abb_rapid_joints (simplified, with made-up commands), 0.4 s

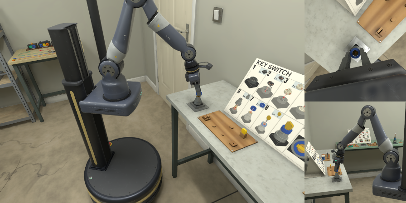R joints -6 33 101 -4 29 8, 516 39 895, 29 0 -96, 2 -100 1, 30. Torso joints 487. Base. Camera 492 -856 1417, -21 81 -55, 97 22 -6
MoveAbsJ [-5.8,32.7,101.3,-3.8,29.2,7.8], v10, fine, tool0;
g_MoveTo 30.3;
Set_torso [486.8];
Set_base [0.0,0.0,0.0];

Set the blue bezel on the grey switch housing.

MoveAbsJ [-5.8,33.0,101.3,-3.4,29.1,7.7], v10, fine, tool0;
g_MoveTo 20.4;
Set_base [0.0,0.1,0.0];
